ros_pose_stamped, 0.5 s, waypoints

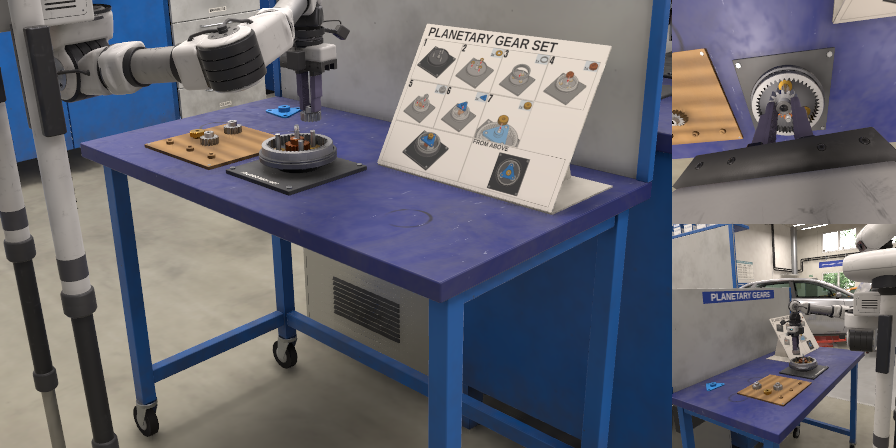R 647 -129 129, 0 -1 -100, 22 -98 0, 20. Base. Camera -322 -1540 549, 55 75 -37, 80 -60 -4
pose: {position: {x: 0.6475, y: -0.1294, z: 0.1289}, orientation: {x: 0.994, y: 0.110, z: -0.001, w: 0.002}}
gripper: {position: 0.0201}
base: {forward: 0.0000, left: 0.0000, turn_left: 0.000}

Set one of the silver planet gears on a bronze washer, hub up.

pose: {position: {x: 0.6478, y: -0.1324, z: 0.1120}, orientation: {x: 0.994, y: 0.113, z: -0.001, w: 0.004}}
gripper: {position: 0.0087}
base: {forward: 0.0000, left: -0.0001, turn_left: 0.000}
